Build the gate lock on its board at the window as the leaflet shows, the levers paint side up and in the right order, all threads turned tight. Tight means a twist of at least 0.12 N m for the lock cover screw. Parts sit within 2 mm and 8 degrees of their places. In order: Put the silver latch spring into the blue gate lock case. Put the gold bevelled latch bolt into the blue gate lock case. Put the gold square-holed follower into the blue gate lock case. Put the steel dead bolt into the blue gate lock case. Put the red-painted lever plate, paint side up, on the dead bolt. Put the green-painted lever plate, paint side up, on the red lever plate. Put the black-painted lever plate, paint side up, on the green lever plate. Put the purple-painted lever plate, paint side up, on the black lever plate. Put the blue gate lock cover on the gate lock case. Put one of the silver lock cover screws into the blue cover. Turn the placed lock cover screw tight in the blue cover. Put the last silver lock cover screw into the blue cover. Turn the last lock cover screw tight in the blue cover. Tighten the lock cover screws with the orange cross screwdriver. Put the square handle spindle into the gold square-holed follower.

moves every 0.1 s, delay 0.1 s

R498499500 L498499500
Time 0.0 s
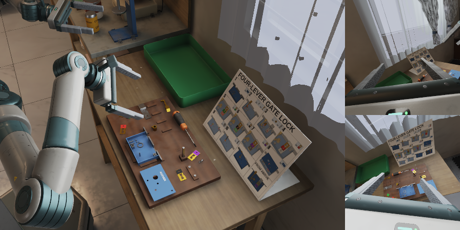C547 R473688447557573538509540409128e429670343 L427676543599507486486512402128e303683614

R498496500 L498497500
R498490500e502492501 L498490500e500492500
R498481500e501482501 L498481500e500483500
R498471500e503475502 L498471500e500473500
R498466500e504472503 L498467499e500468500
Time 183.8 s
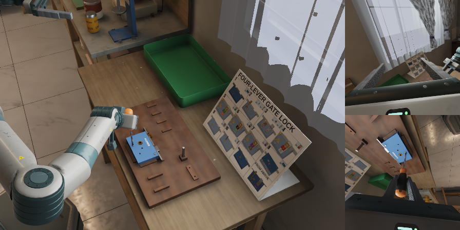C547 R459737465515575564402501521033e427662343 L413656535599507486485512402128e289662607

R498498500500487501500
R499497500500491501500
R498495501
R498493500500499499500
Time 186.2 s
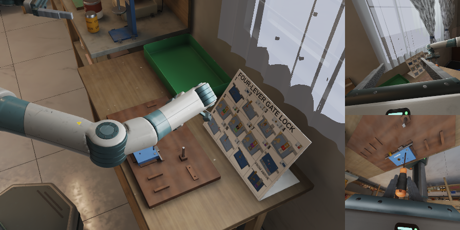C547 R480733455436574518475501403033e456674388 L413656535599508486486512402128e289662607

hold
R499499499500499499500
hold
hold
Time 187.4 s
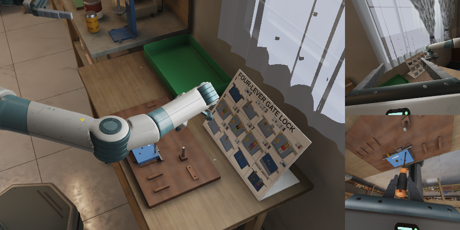C547 R481736454435575513480500402033e457675393 L413656535599507486485512402128e289662607

R498503500500501499500
R499501500500507499500
R499501500500513499500
R499501500500512499500
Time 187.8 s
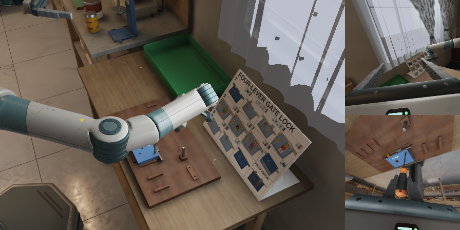C547 R480736454436575517474500403033e457676391 L413655535599507486485512402128e290662607

R499501500500508499500
R499501500
hold
hold
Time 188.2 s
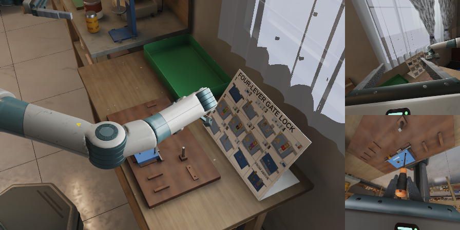C547 R481737454437575521468500405033e456675388 L413656535599507486485512402128e289662607

hold
R499501500500507499500
R499501500500514499500
R500501500501519499500
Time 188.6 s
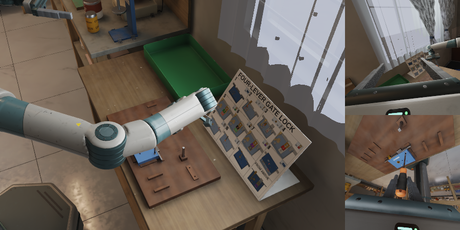C547 R481737454438575523465499406033e456675388 L413656535599507486485512402128e289662607

R500501500500521499500
R500501500500522499500
R500501501500521500500
R500501500500515500500
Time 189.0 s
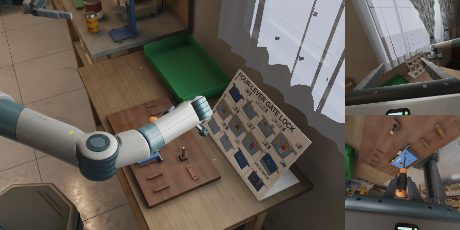C547 R481737454446575539442500419033e451674376 L413655535599507486485512402128e289662607

R499500500
hold
hold
R498500500500501499500
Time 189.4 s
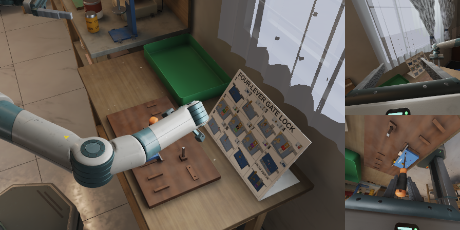C547 R481737454449575542436500423033e450673373 L413656535599507486486512402128e289662607

hold
hold
R499500500
R499500500500503500500
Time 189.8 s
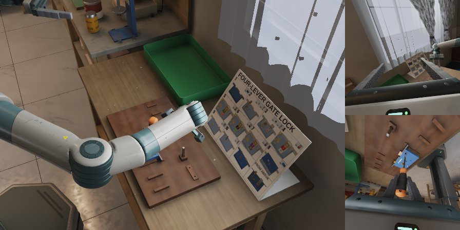C547 R481737454449575543436500423033e449673372 L413655535599507486485512402128e289662607

R500500500499510500500
R499500500500516499500
R499500500500520499500
R500500500500522499500
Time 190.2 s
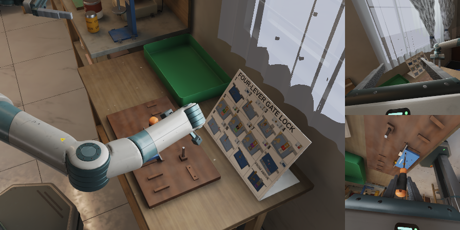C547 R481737454456575549426500433033e446672367 L413655535599507486485512402128e289662607

R500500500500522500500
R501500500500523500500
R500500500500522500500
R500499500499519500500
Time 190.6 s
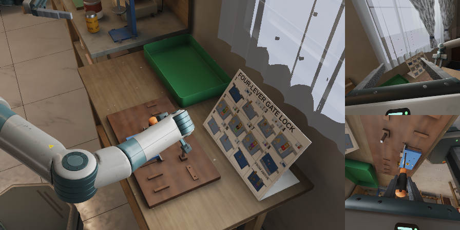C547 R481737455467575558413500450033e442670360 L413655535599507486485512402128e289662607

hold
hold
R499499500500502500500
hold
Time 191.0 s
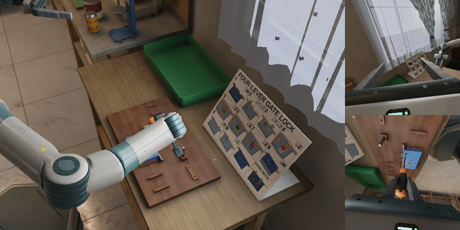C547 R481737455474575561408500461033e439667356 L413656535599507486485512402128e289662607

hold
R498499500500493499500
R498499500500487499500
R499499500500486500500
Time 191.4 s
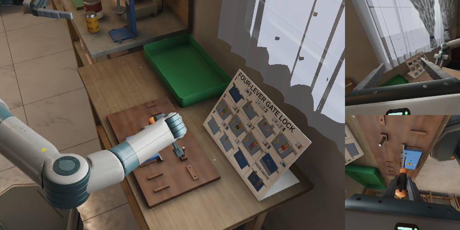C547 R481737454471575560410500456033e440668357 L413655535599507486485512402128e289662607

R499498500
R499495500
R498493500
R498493500500500499500
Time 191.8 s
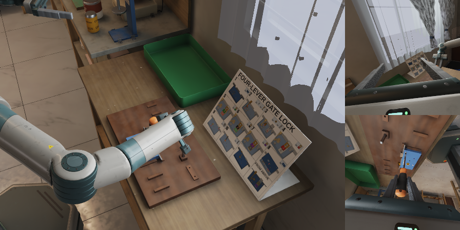C547 R481736455466575557414500450033e442669360 L413656535599507486485512402128e289662607

hold
hold
hold
hold
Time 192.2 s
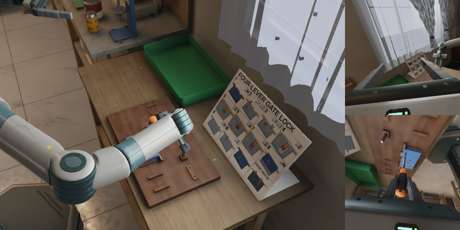C547 R481735455467575557414500450033e442669359 L413655535599507486486512402128e289662607

hold
R500488502498500499500
R502479508495500497500
R507476523486501492500
R510481537477501487500e527500542
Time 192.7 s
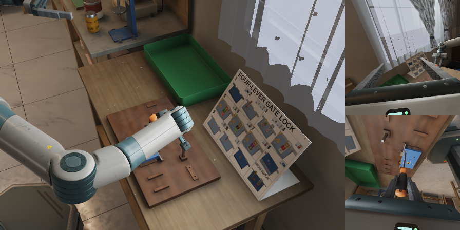C547 R482732456468577555414500450033e443669361 L413655535599507486485512402128e289662607

R514493548470502483500e537501564
R516504553465503480500e540498580
R516516553464503479500
R516524550463503478500
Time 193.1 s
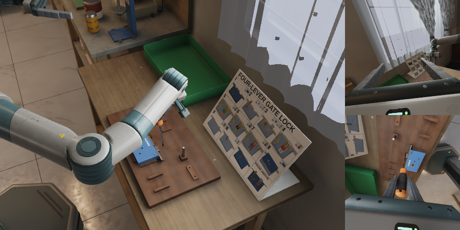C547 R486731470484595527413499451033e454669383 L413656535599507486486512402128e289662607

R516531546464503479500
R517537542464502479500
R519541537464502480500
R521545533465502481500
